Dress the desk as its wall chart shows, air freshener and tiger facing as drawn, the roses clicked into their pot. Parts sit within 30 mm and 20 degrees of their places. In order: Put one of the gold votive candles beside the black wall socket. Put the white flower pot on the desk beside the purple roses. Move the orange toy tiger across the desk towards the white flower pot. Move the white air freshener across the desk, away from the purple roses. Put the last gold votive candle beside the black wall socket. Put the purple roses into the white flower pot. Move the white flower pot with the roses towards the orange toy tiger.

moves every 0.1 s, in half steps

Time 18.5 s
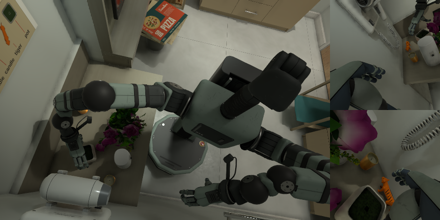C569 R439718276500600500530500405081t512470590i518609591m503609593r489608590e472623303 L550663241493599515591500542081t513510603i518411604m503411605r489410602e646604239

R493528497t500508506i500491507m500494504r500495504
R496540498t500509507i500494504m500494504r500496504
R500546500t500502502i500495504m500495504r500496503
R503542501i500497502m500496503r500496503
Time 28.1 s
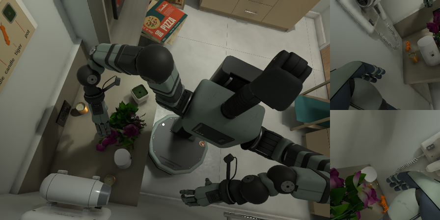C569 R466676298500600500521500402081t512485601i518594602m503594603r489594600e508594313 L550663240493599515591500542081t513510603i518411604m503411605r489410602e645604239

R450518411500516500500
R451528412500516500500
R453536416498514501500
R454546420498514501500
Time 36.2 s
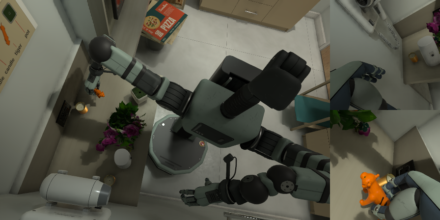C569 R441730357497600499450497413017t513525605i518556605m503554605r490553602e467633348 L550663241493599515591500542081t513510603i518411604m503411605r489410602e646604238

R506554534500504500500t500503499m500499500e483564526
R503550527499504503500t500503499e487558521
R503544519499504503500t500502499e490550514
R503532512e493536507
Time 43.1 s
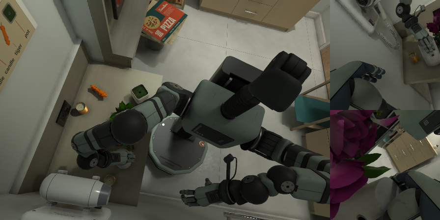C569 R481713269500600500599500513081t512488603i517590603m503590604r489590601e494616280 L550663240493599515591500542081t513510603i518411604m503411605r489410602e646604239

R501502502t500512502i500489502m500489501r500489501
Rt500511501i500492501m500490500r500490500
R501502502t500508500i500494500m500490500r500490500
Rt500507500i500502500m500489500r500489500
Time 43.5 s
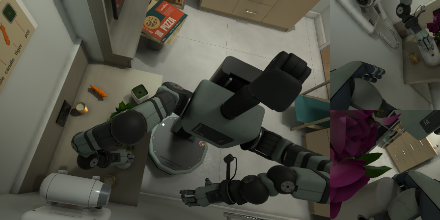C569 R481714269500600500599500513066t513501604i517580605m503578605r489577602e494617280 L550663240493599515591500542081t513510603i518411604m503411605r489410602e646604239

Rt500508500m500500501r500494500
Rt500502500i500497500m500501500
R503496501t500511501i500489501m500498500r500498500
R507486500t501520499i500484500m500493499r500497500
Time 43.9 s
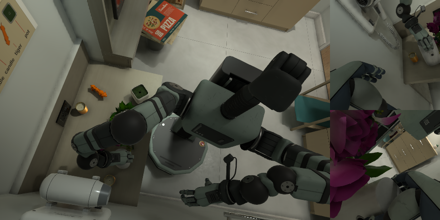C569 R481713269500600500599500513061t513503605i517577606m503577605r489573602e494617280 L550663240493599516591500542081t513510603i518411604m503411605r489410602e646604239

R512474497t501526498i500485500m500491499r500496500
R516464494r500496500
R514462493t501526497i500485500m500491500r501495500
R511474495
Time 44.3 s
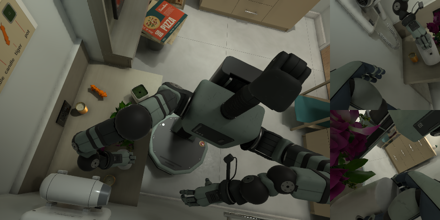C569 R483707268499600500599501513059t514505605i518576606m503576605r489572602e497612282 L550663240493599515591500542081t513510603i518411604m503411605r489410602e646604239

Rm501491499
Rr500496500
hold
hold
hold
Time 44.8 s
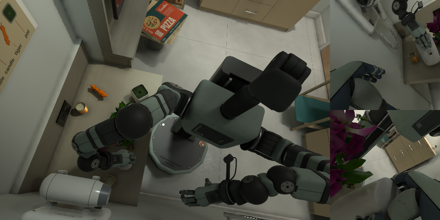C569 R484706267500600500599500513059t514504605i518575606m504575605r489572602e497612282 L550663240493599516591500542081t513510603i518411604m503411605r489410602e646604239

R489486502500508500500
R477472501500516500500t500527496m500492499
R464460500500524500500
R454452500500530500500
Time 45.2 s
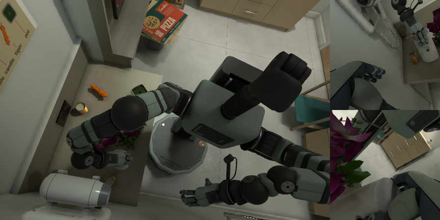C569 R479701267500600501600500502058t514505605i518576606m503576605r489572602e493610289 L550663240493599516591500542081t513510603i518411604m503411605r489410602e646604239

R448446498500532500500
R448444498500534500500
R448444498501536502500
R447446500501536502500
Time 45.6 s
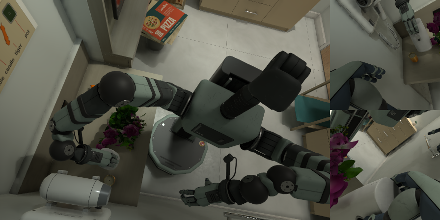C569 R467690267500600501597500476059t514504605i518576606m503576605r489572602e485608304 L550663241493599515591500542081t513510603i518411604m503411605r489410602e646604239

R446446502498536501500
R446444502498536501500
R447444504501536502500t499526496i499486499r501496500
R448446506501534502500
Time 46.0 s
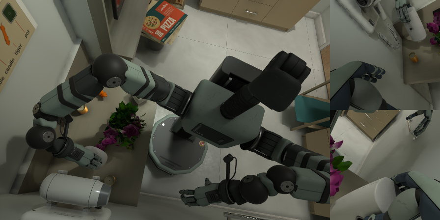C569 R454678267500600501587501450059t514504605i518576606m503576605r489572602e479610318 L550663241493599515591500542081t513510603i518411604m503411605r489410602e646604239

R449446510500534500500
R450446514500536500500
R454458528499536503500
R462478540499536503500
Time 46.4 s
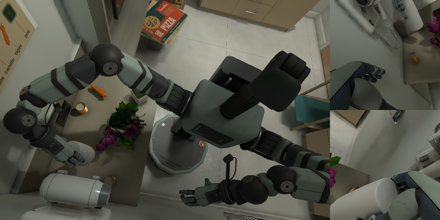C569 R443668271500600501570501429059t513504604i518575605m503576605r490573602e477612327 L549663240493599516591500542081t513510603i518411604m503411605r489410602e646604239

R474514537500536500500
R482548527500534500500
R486568519501534502500
R487572513501536502500e504492456
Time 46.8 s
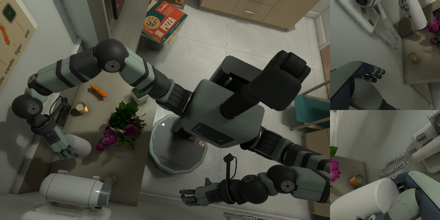C569 R437677277500600501549501413059t513504604i518575605m503576605r490573602e480610327 L550663241493599515591500542081t513510603i518411604m503411605r489410602e646604239

R489568509500536500500e498500451
R490564507500532500500
R492560506501530502500
R492554506499528503500
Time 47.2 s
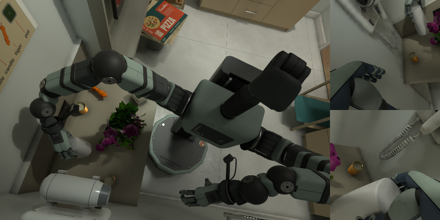C569 R434693278500600502526502403059t513504604i518575605m503576605r490573602e479610319 L550663240493599516591500542081t513510603i518411604m503411605r489410602e646604239

R493546504498524501500
R495544503500522500500
R495544503501522502500
R495544503501522502500
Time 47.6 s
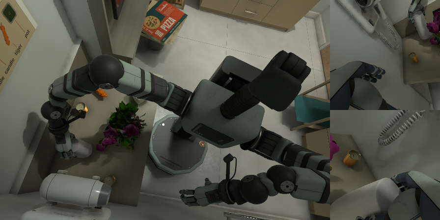C569 R432704279500600502508502400059t513504604i518575605m503576605r490573602e477613316 L550663241493599515591500542081t513510603i518411604m503411605r489410602e646604239

R497540502500518500500
R497536502500514500500
R501526502
R503516501
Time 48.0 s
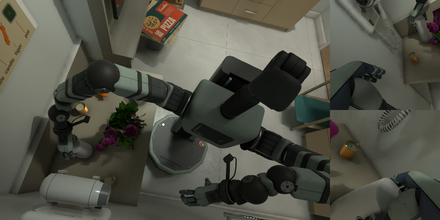C569 R431712279500600502498502400059t513504604i518575605m503576605r490573602e474616314 L550663241493599515591500542081t513510603i518411604m503411605r489410602e646604239

R503506501
hold
hold
Rt501527497
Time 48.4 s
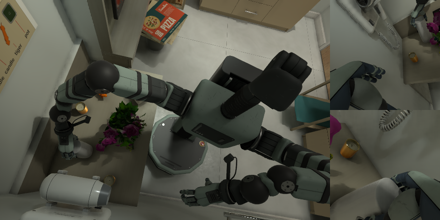C569 R431713279500600502498502400059t513504604i518575605m503575605r490572602e473617314 L550663241493599515591500542081t513510603i518411604m503411605r489410602e646604239

R503502501t501520499i499490500m500494500r500497500
Rt500507500i500497500m500498500r500499500
R501500502t499500500i500501500m500501500r500501500
R501498502t499500500
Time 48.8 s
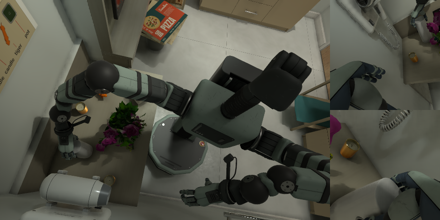C569 R431713279500600502498502400062t513502604i518576605m503576605r489573602e473617314 L550663241493599515591500542081t513510603i518411604m503411605r489410602e645604239

Rt499500500i500501500m500501500r500502500
R503496501t499500500i500501500m500501500
R503490501t500498500i500503500m500503500r500504500
R503472501t500493500i500506500m500507500r500508500
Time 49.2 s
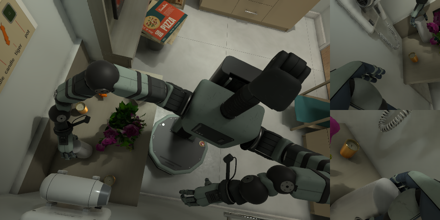C569 R431712279500600502498502400066t513500604i518578605m503578605r489576602e474616314 L550663241493599515591500542081t513510603i518411604m503411605r489410602e646604239

R506456498t500490499i500508500m500509500r500511500
R518450498498494501500t500489498i500510499m500511500r500509500
R535456496500488500500t500491498i500510497m500511498r500511498
R559470492500478500500t500492497i500509496m500510497r500511497
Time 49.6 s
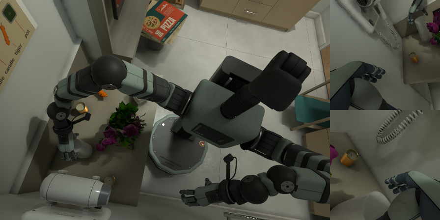C569 R436702278500600501504501400081t513488602i518590604m503591604r489589602e479611315 L550663241493599515591500542081t513510603i518411604m503411605r489410602e646604239

R574484489497468499500i500505497m500506497
R552490494497464499500i500504498m500502499
R513488501500462500500t501499499i500503498
R467490508499464498500i500503498
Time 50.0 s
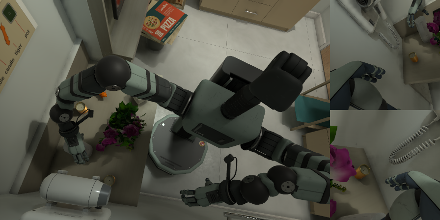C569 R443700277499600501531501405081t513484601i518591603m503595603r489595600e481609314 L550663240493599515591500542081t513510603i518411604m503411605r489410602e645604239

R436494512499468498500t501500500i500503498
R435496515500474500500t499500500i500503498
R455496511498482501500i500503498
R480496506498490501500
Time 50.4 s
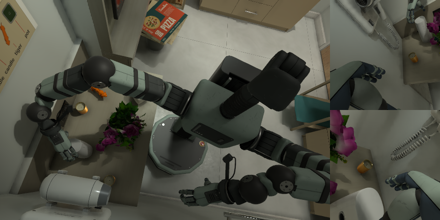C569 R431700279500600500547500412081t513484601i517591604m503595603r489595599e471619320 L549663241493599515591500542081t513510603i518411604m503411605r489410602e646604239

hold
hold
R503498501
R501500502500502500500
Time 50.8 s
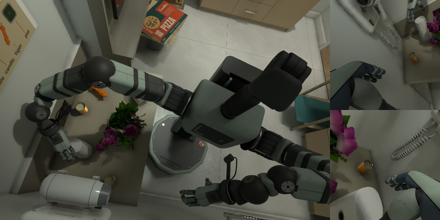C569 R431699279500600500548500412081t513484601i517591604m503595603r489595599e470620320 L550663240493599515591500542081t513510603i518411604m503411605r489410602e646604239

R502504503500508500500
R504512507500514500500
R506532506500512500500
R505552504500508500500
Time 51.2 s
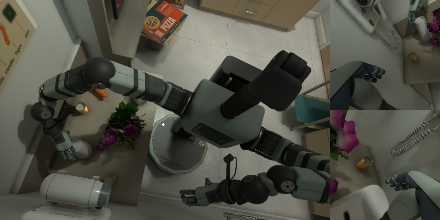C569 R431705280500600500541500409081t513484601i517591604m503595603r489595599e470620319 L550663241493599515591500542081t513510603i518411604m503411605r489410602e646604239

R502554503
R501544502
R503524501
hold
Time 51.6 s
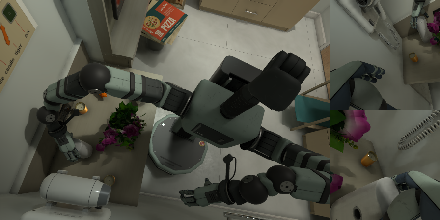C569 R431713280500600500540500408081t513484601i517591603m503595603r489595599e468624317 L549663240493599515591500542081t513510603i518411604m503411605r489410602e646604239

Ri500504497
Ri501505496
Rt500502501i501500500m500498501r500498501
R501500502t500506503i500497502m500494503r500494503
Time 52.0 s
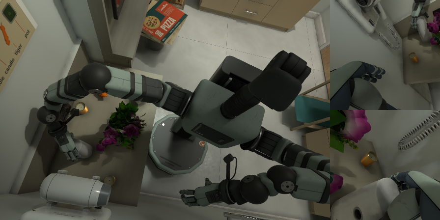C569 R431713280500600500540500408081t513485601i518593602m503594603r489594600e468624317 L550663241493599515591500542081t513510603i518411604m503411605r489410602e646604239

Rt500509503i500499500m500491502r500491503
R503500501t500511503m500489502r500489502
R503500501t500511502m500489501r500489500
R503502501t500506501m500489500r500489500
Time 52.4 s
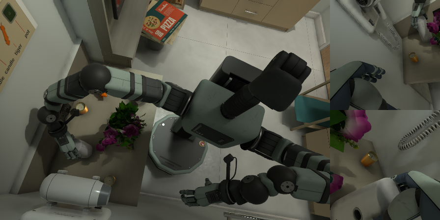C569 R431713280500600500540500408076t513497605i518590604m503581606r489581602e467625317 L550663240493599515591500542081t513510603i518411604m503411605r489410602e646604239

Rm500489499r500489500
R502502503t500501500m500489500r500489500
Ri500501500m500501500r500501500
Rt500511501i500494502m500499500
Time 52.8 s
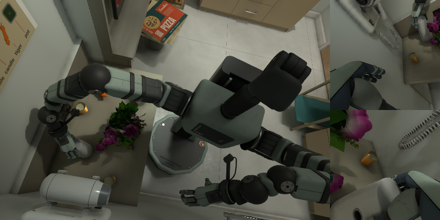C569 R431714280500600500540500408073t513498605i518590604m503576605r489573602e467625317 L550663240493599515591500542081t513510603i518411604m503411605r489410602e646604239

R503496501t500522501i500488504m500497500
R503484501t501528499i499484504m500492499
R503472501t501525499i499488503m500491499
R503464498500500500500t501524498m501488499r500499500
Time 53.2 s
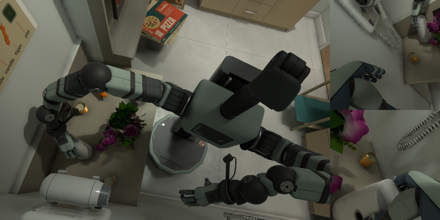C569 R431711281500600500540500408063t513504605i517583606m503577605r489577602e468623318 L549663240493599516591500542081t513510603i518411604m503411605r489410602e646604239

R504462499
R503472501
Rt501524498
hold
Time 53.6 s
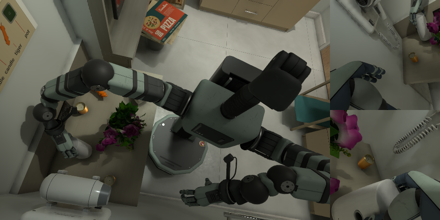C569 R431706280500600500539500408063t513503605i517582606m504576606r489576602e470621318 L550663241493599515591500542081t513510603i518411604m503411605r489410602e646604239

hold
hold
hold
R506494501
hold
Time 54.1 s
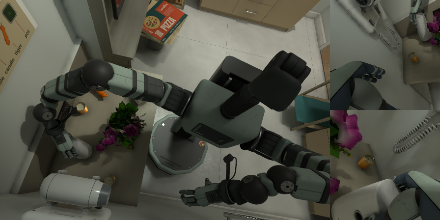C569 R431706280500600500540500408063t513503605i517582606m504576606r489576602e470621318 L550663241493599515591500542081t513510603i518411604m503411605r489410602e646604239

Ri500493502
hold
hold
R498492494500508500500
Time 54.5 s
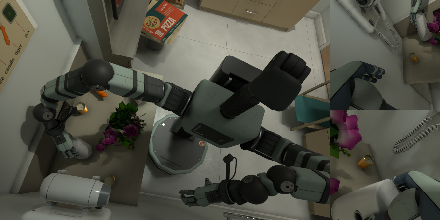C569 R431706280500600500540500408063t513503605i518582606m504575606r489576602e470621318 L550663240493599515591500542081t513510603i518411604m503411605r489410602e646604239

R493486486500518500500
R489480476501526502500
R486478471501532502500
R481478467501536502500
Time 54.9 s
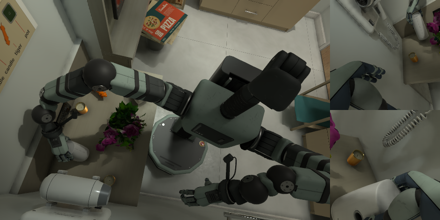C569 R428703276500600501522501402063t513503605i518582606m504575606r489576602e472618317 L550663241493599515591500542081t513510603i518411604m503411605r489410602e646604239

R478480467501538502500t501525498i500494501m499490499
R478482467501538502500
R478486464501536502500
R478490464501538502500
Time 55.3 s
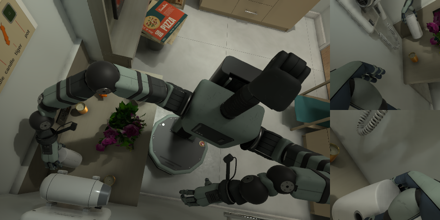C569 R422701268500600502494502400063t513503605i518582606m503575606r489576602e475616313 L550663241493599515591500542081t513510603i518411604m503411605r489410602e646604239

R477492462501538502500
R478496464501538502500
R477500465501538502500
R477504465501536502500
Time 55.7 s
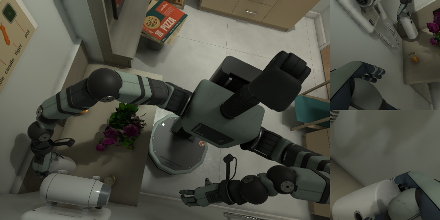C569 R417700260501600503465503406063t513503605i518582606m503575606r489576602e477615307 L550663240493599515591500542081t513510603i518411604m503411605r489410602e646604239

R478506464502536503500
R479510466502538503500
R479512466501538502500i500495501m501490499
R479516468501538502500
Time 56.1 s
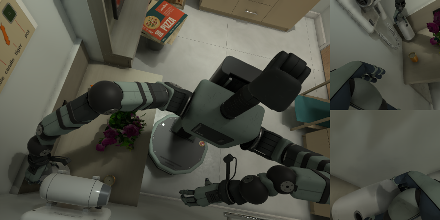C569 R411703252501600504440504420063t513503605i518582606m503575606r489576602e478618299 L550663240493599515591500542081t513510603i518411604m503411605r489410602e646604239

R480518470501536502500
R483518475501532502500
R488518479501528502500
R492518484501524502500
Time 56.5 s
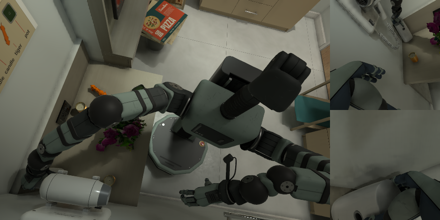C569 R407708246501600505422504437063t513503605i518582606m503575606r489576602e478622291 L550663240493599515591500542081t513510603i518411604m503411605r489410602e646604239

R495520489501518502500
R498518494
R503516501
R502508503
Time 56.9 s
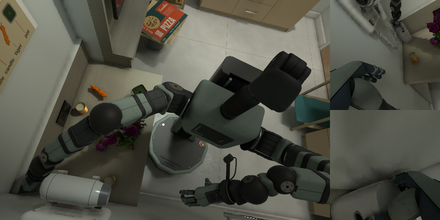C569 R406712244501600505418503444063t512503605i518582606m503575606r489576602e478626287 L550663240493599515591500542081t513510603i518411604m503411605r489410602e646604239

R504506502500500500500t502526498i499496501
hold
hold
R504502502t501513500i500498501m500495500
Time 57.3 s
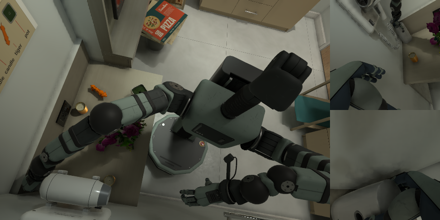C569 R406713244501600504417503444063t512503605i517582606m503576606r489576602e478626287 L550663241493599515591500542081t513510603i518411604m503411605r489410602e646604239

R502496503500500500500t500499500i501500500m500499500
R501494502m500501500r500501500
Rt500499500i500501500
R504494502m500501500r500502500
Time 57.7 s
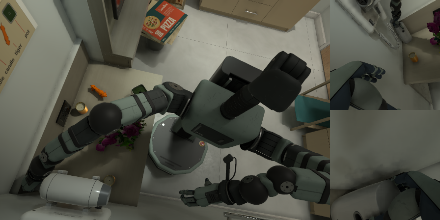C569 R406712244501600505417503444067t512500605i518583606m503577606r489577602e478626288 L550663240493599516591500542081t513510603i518411604m503411605r489410602e646604239

R504490502t500500501i500502499m500501500r500502500
R503472501t500498501i500503499m500503500r500503500
R503450498
R507428500498494501500i500501500m500502500r500502500
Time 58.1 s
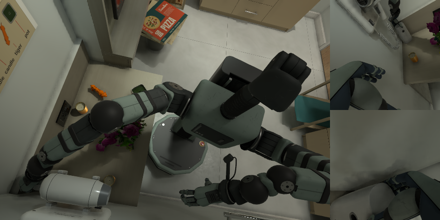C569 R406707244501600504417503444072t512498606i518586605m503579606r489580602e479623289 L550663240493599515591500542081t513510603i518411604m503411605r489410602e646604239

R511416502499488503500t500498500i500501500m500504500r500505500
R515424504499478503500t500497499m500505500r500505500
R519440507498468504500t500497499
R520458508498464504500t500498499
